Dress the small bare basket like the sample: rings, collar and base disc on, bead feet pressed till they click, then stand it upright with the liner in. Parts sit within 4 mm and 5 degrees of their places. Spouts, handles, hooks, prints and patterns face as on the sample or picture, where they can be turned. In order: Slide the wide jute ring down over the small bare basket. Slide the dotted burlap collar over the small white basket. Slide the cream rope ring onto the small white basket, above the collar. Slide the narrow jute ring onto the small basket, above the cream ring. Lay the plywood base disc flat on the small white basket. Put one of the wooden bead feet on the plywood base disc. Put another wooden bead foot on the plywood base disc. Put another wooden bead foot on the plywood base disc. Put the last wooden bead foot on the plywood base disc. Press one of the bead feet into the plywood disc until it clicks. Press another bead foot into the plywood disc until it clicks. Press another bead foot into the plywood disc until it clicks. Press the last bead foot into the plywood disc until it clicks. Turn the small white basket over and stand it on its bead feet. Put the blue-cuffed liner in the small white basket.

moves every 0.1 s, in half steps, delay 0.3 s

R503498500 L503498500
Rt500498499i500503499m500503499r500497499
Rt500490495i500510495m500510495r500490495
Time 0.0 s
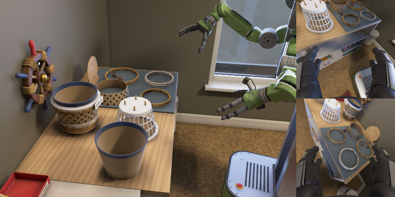C531 R561633625431558457429457556126t518426647i518574647m482574647r482426647e670627624 L587653493445563554563490577126t518574647i518426647m482426647r482574647e656626526

Rt500481488i500520489m500520489r500480489
Rt500478483i500524484m500524484r500476484
Rt500483485i500519486m500519486r500481486
Rt500491491
Rt500497497
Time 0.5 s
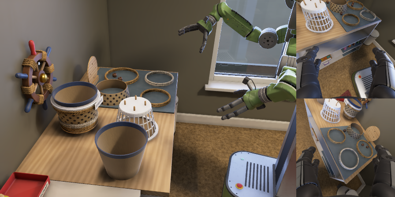C531 R561633625431558457429458556126t518416641i518584642m482584642r482416642e670627624 L587653493445563554563490577126t518574647i518426647m482426647r482574647e656626526

hold
Rt500501501i500499500m500499500r500501500
R503504508501502499500t500507506i500493504m500493504r500507504 L494496497
R505510521504504496500t500512511i500488508m500488508r500512508 L483492495499498499500
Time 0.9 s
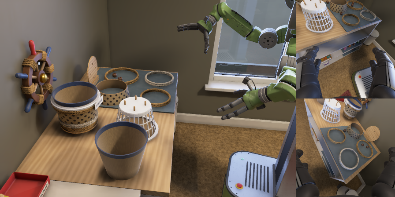C531 R561633625431558457429458556126t518400627i518601629m482601629r482399629e670627624 L587653493445563554563490577126t518574647i518426647m482426647r482574647e656626526

R511520545507510490500t500512510i500487509m500487509r500513509 L464486492497494494500
R513530569509514484500t500512509i500488508m500488508r500512508 L444478487494492492500
R517540583512518481500t500513508i500490506m500490506r500510506 L427470485493490493500
R517544591515520478500t500512507i500488507m500488507r500512507 L417462487493488493500
R517546594514522475500t500510505i500488506m500488506r500512506 L415458490493488496500
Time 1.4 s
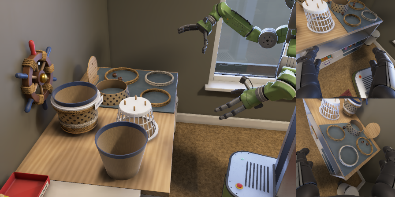C531 R562635630432561461430459558126t518411637i518590637m482590637r482410637e669627625 L583652492445565553562489578126t518574647i518426647m482426647r482574647e655626524

R517544594516522477500t500507502i500489504m500489504r500511504 L415452496493486499500
R517544594516522477500t500506500i500489501m500489501r500511501 L418450504493486502500
R519546595516522477500i500488500m500488500r500512500 L420446508494488503500
R519546595516522477500t500504500i500488500m500488500r500512500e486494512 L424444512496488504500e455494481
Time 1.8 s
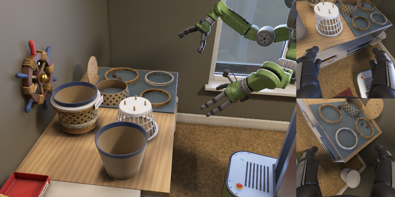C531 R565645649438575476432464564126t518426646i518576645m482576645r482424645e667625629 L566645489445570546556490583126t518574647i518426647m482426647r482574647e648625515

R517546594516522477500t500506500i500488500m500488500r500512500 L426440516496488507500
R516544596516522477500t500510500i500488500m500488500r500512500 L429438522498488509500
R516544596516522477500t500509500i500488500m500488500r500512500 L433438526499488510500
R516546596516522477500t500509500i500488500m500488500r500512500 L435436530501490511500
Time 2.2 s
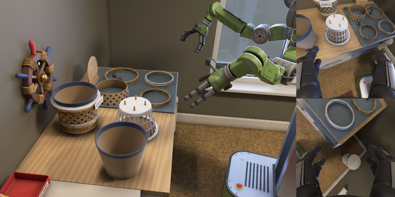C531 R569655670449586493437468570113t518432647i518561647m482561647r482439647e663624634 L548635490441571538548493587126t518574647i518426647m482426647r482574647e639623510

R514546594516522477500t500509500i500488500m500488500r500512500 L436434531501490511500
R514544591515522478500t500509500i500488500m500488500r500512500 L442436531501490511500
R514542589516520479500t500510500i500488500m500488500r500512500 L448440531501492511500
R513534572513516482500t500510500i500495500m500495500r500505500 L459450525501494511500
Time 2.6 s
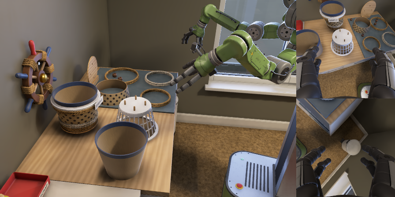C531 R572666690465593509443471576086t518444647i518546647m482546647r482454647e656622640 L532622494434568532541497591126t518574647i518426647m482426647r482574647e630620508

R511524550509510490500t500510500i500496500m500496500r500504500 L474464517500494508500
R507512528507506495500t500511500e485504513 L488480508e493496505
Rt500504500i500492499m500492499r500508499e492508506
Rt500516496i500473492m500473492r500527492
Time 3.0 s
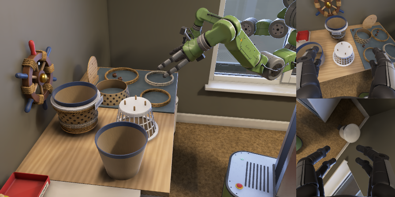C531 R575675709482596522449472581061t518457647i518533647m482533647r482467647e648619648 L520610501428563529536499593126t518574647i518426647m482426647r482574647e623615508

R501496499500500500500t500504500i500501500m500501500r500499500
Ri500508502m500508502r500492502
hold
hold
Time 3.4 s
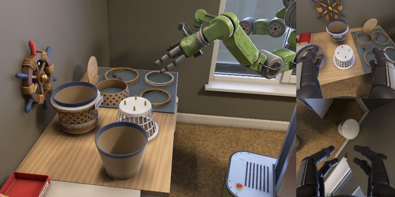C531 R575677713485596525451471582038t518469646i518523645m482523645r482477645e646619650 L518607502426562527535500594126t518574647i518426647m482426647r482574647e621614509

Rr500498500
L506498500
hold
hold
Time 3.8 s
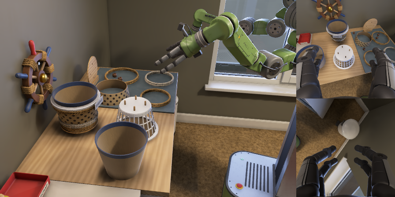C531 R575677713485596525451471582045t518470647i518530647m482530647r482470647e646619650 L518607502426562527535500594126t518574647i518426647m482426647r482574647e622615509

hold
R503500500 B501500501
L503498500 B505503509
B512507523
B519512539
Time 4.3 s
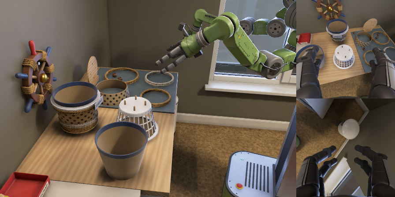C531 R575677713485596525451471582045t518470647i518530647m482530647r482469647e646619650 L519607502426562527535500594126t518574647i518426647m482426647r482574647e622615509

B526516552
B532520563
B535523570
B536524573
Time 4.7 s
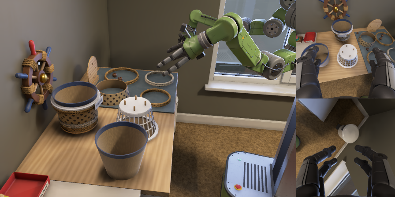C531 R562677705483596523446471579045t518470647i518530647m482530647r482469647e636619646 L519606491424561522529500596126t518574647i518426647m482426647r482574647e620615504

B536523572
B534522568
B530519561
B524516550
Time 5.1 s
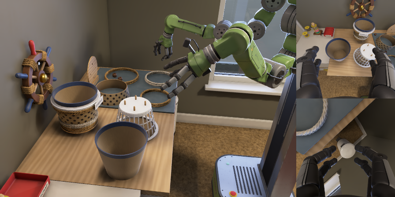C531 R519677672479596520431471566045t518470647i518530647m482530647r482469647e604619629 L518607453422562507509500600126t518574647i518426647m482426647r482574647e617615487

B517511536
B510506520
hold
hold
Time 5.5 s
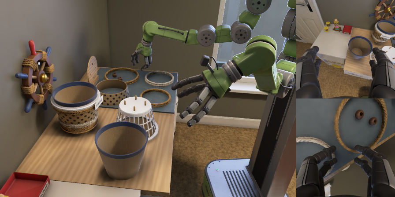C531 R487677635476596516420471553045t518470647i518530647m482530647r482469647e579619609 L526608420422562493491500600126t518574647i518426647m482426647r482574647e617615471

hold
hold
hold
hold
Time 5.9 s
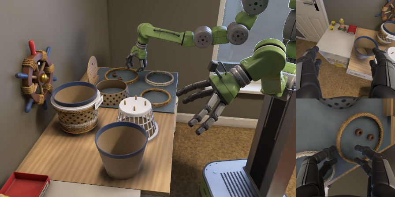C531 R483677627475596515418471550045t518470647i518530647m482530647r482469647e574619604 L529607414422562491488500599126t518574647i518426647m482426647r482574647e618615468

hold
hold
hold
hold
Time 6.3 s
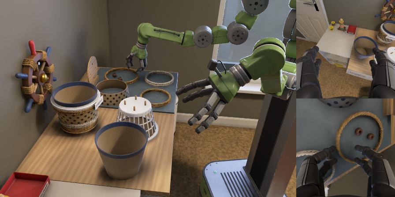C531 R482677628475596515418471550045t518470647i518530647m482530647r482469647e574619604 L529607414422562490488500599126t518574647i518426647m482426647r482574647e617615468

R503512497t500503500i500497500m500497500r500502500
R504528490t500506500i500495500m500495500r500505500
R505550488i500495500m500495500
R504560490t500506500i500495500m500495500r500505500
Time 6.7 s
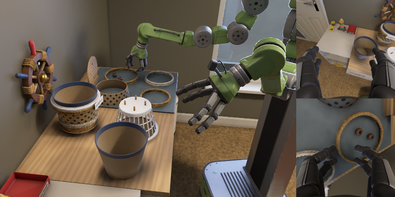C531 R483677628475596515418471550045t518470647i518530647m482530647r482469647e574619604 L529607414422562490488500599126t518574647i518426647m482426647r482574647e617615468

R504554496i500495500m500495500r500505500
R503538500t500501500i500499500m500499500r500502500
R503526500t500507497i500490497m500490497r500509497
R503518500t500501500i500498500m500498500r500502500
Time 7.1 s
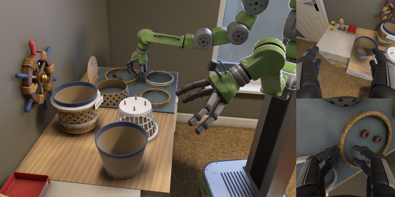C531 R483686626475596515418471550033t518476647i518525647m482525647r482474647e575622603 L529607414422562491488500599126t518574647i518426647m482426647r482574647e617615468

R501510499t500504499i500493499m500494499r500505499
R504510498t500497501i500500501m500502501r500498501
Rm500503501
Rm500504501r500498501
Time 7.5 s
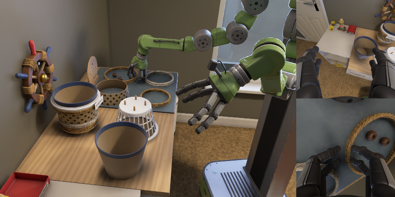C531 R483692626475596515419470550024t518482645i518521646m482519645r482481645e574624603 L529607414422562490488500599126t518574647i518426647m482426647r482574647e617615468

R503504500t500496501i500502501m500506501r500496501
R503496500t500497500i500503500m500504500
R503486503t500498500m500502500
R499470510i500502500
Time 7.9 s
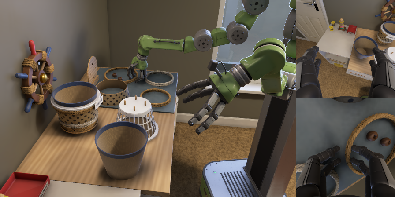C531 R483693625474595515419470550027t518479646i518522646m482521646r482479646e575624603 L529607414422562491488500599126t518574647i518426647m482426647r482574647e617615468

R498462514
R497468516i500499500
R498478514
R499490510
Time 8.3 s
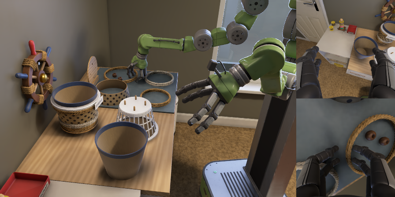C531 R483690626475596515419471550033t518476647i518525647m482524647r482476647e574623604 L529607414422562490488500599126t518574647i518426647m482426647r482574647e617615468

hold
hold
hold
R500508503t500503500i500497500m500497500r500503500
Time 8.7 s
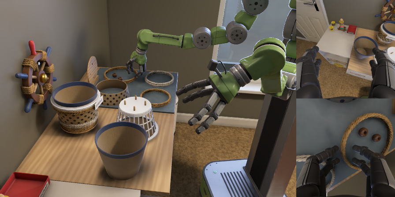C531 R482685629475596515419471550033t518476647i518525647m482524647r482476647e573621605 L529607414422562490488500599126t518574647i518426647m482426647r482574647e617615468

R499518504t500504499i500494498m500494498r500506498
R499526504t500512496i500482494m500482494r500518494
R500526503t500503499i500496499m500496499r500504499
R501524501t500497502i500504502m500504502r500495502
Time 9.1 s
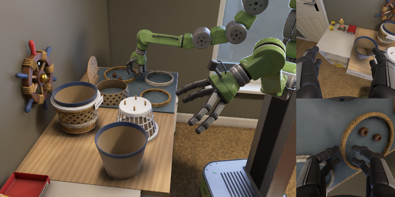C531 R482687629475596515418471550029t518478646i518523647m482523647r482478647e573621605 L529607414422562490488500599126t518574647i518426647m482426647r482574647e617615468

R503518500
R503508500
Rt500499500
hold
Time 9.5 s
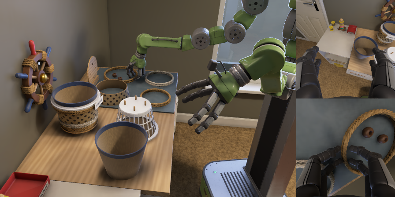C531 R481693630475596515418471550021t518481646i518518646m482518646r482482646e572622605 L529607414422562490488500599126t518574647i518426647m482426647r482574647e617615468

hold
R501500501t500503500i500498500m500498500r500503500
R501502501t500505500i500495500m500495500r500505500
R503502500t500505500r500505500
R503502500t500505500i500495500m500495500r500505500
R503502500t500505500i500495500m500495500r500505500
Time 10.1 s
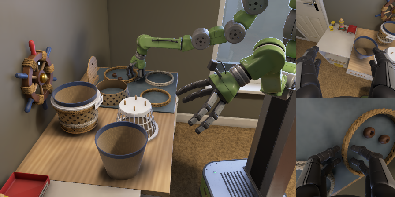C531 R481693630475596515418471550025t518480647i518520646m482520646r482480647e572622605 L529607414422562490488500599126t518574647i518426647m482426647r482574647e617615468

R503502500t500505500i500495500m500495500r500505500
R503502500t500505500i500495500m500495500r500505500
Rt500502499i500496499m500496499r500504499
R503490500501498501500t500504498i500493497m500493497r500507497
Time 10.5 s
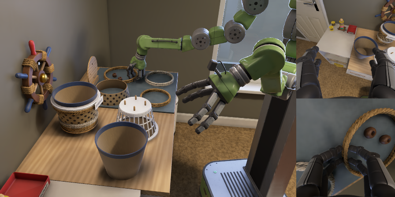C531 R481694630475596515419471550012t518486647i518514647m482514647r482486647e572622605 L529607414422562490488500599126t518574647i518426647m482426647r482574647e617615468

R501474496
R503446481500492500500t500504498r500506497
R508424464499484499500
R513416447500476497500
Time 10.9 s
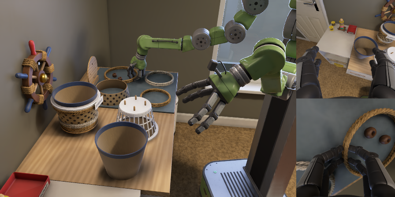C531 R482693629475596515418470549009t518488647i518513647m482513647r482488647e572623605 L529607414422562490488500599126t518574647i518426647m482426647r482574647e617615468

R514414434501472499500
R515416427500470497500
R515420424500468497500
R515422424501466496500
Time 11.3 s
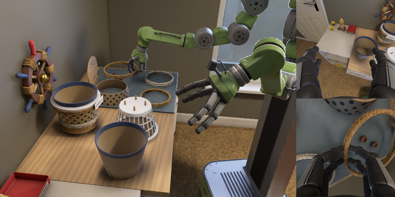C531 R483678621474596512412471538009t518488646i518513647m482513647r482487646e575621603 L529607414422562490488500599126t518574647i518426647m482426647r482574647e617615468

R516422423501464496500
R516420423498464496500
R516422423498466496500
R516426420500466497500e493470472
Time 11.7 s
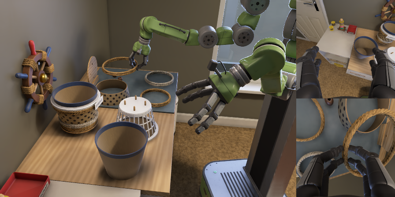C531 R486662605474596507405473516009t518488646i518513647m482513647r482488646e578617597 L529607414422562490488500599126t518574647i518426647m482426647r482574647e617615468

R517432413500464497500e492476471
R518446406498464496500e490476467
R519458401498462496500
R519474396500462497500
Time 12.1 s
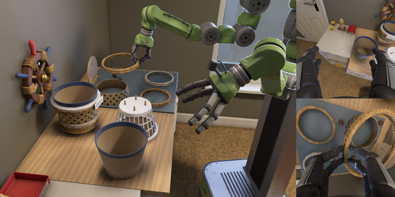C531 R489646588474597501404475492009t518488646i518513647m482513647r482488646e579611592 L529607414422562490488500599126t518574647i518426647m482426647r482574647e617615468

R520490394500462497500
R519504396500464497500
R521516397498466496500
R521522397498466496500
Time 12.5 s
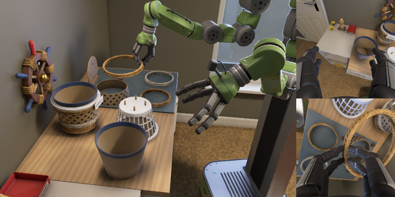C531 R493639566478597495409477466009t518488646i518513647m482513647r482488646e578606585 L529607414422562490488500599126t518574647i518426647m482426647r482574647e617614468

R519522399499466499500
R519522401499468499500
R520520410500472497500
R514514431499478499500
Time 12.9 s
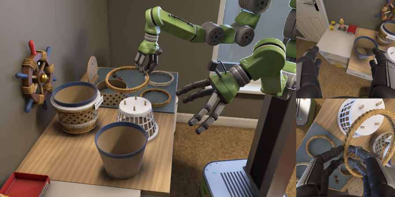C531 R498643543483598490420480444008t518488646i518513647m482513647r482488646e577606577 L529607414422562490488500599126t518574647i518426647m482426647r482574647e617614468

R511510456497484500500
R506504481
hold
hold
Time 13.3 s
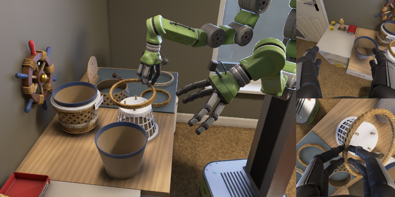C531 R501647526487598487431481430008t518488646i518513647m482512647r482488646e576605568 L529607414422562490488500599126t518574647i518426647m482426647r482574647e617614468

hold
hold
hold
R501510501
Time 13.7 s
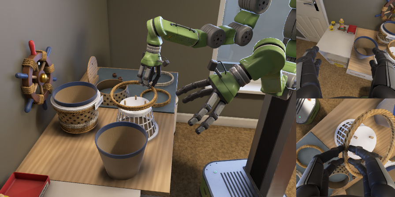C531 R501647524487598486433481429008t518489646i518513647m482512647r482488646e576605567 L529607414422562490488500599126t518574647i518426647m482426647r482574647e617614468

R503524503
R503540506
R503548508
R511552515497500503500e516546512 Le499498499
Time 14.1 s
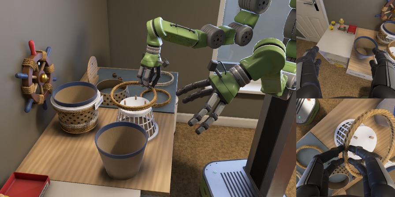C531 R501649524487598486432481429008t518489646i518513647m482512646r482488646e576606567 L529607414422562491488500599126t518574647i518426647m482426647r482574647e617614468

R518550519493500507500
R521552519489500509500
R516550518491500510500t500503499i500493497m500493497r500505499
R513552515491500510500
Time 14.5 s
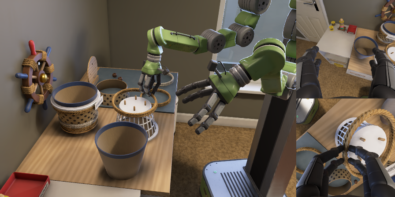C531 R502660526486598485433479429008t518489646i518513646m482512646r482488646e578612569 L529607414422562491488500599126t518574647i518426647m482426647r482574647e617614468

R510552512492500509500
R508548510
R506534505497500503500
R504518504
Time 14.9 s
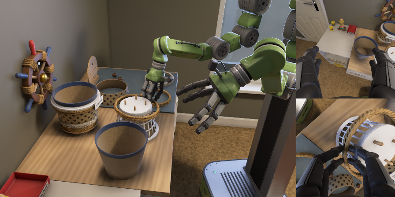C531 R505670529479595478435470431008t518488646i518512646m482512646r482488647e586623574 L529607414422562491488500599126t518574647i518426647m482426647r482574647e617614468

hold
Ri500495498m500495498r500506498
hold
hold
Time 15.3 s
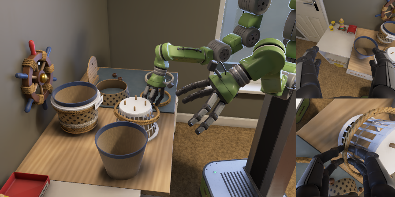C531 R506677530477595477435468431008t518488646i518512646m482511646r482487647e590628576 L529607414422562491488500599126t518574647i518426647m482426647r482574647e617614468

hold
R501496501
hold
hold
hold
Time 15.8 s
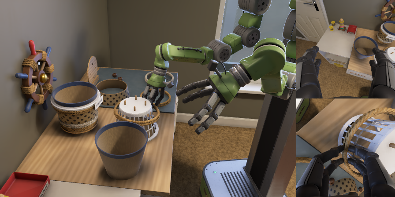C531 R506677530477595477435468431008t518488646i518512646m482512646r482487647e590628576 L529607414422562491488500599126t518574647i518426647m482426647r482574647e617614468

R504502504493500505500t500502499i500497499m500497499r500503499
R505504507488500510500t500501500i500499500m500499500r500501500
R506506508485498513500t500499500i500501500m500501500r500499500
R505504507485500513500t500498500i500501500m500501500r500498500
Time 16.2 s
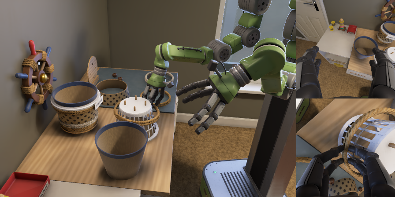C531 R506677530477594476435467431008t518488646i518512646m482512646r482487647e590628576 L529607414422562491488500599126t518574647i518426647m482426647r482574647e617614468

R504500504486500512500t500497500i500502499m500502499r500497500
R501494501488500510500t500496500i500502499m500502499r500496500
R499488499491500510500t500492500i500507499m500506499r500492500
R499484499493500507500t500492500i500507500m500507500r500493500
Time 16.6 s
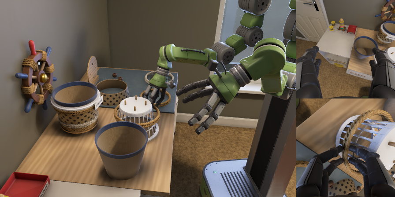C531 R506678530469589467438455435012t518487646i518515647m482515647r482486647e595632580 L529607414422562491488500599126t518574647i518426647m482426647r482574647e617614468

R499478499t500496500i500504500r500496500
R499476499m500502500r500499500
R500482500t500501500i500499500m500499500
hold
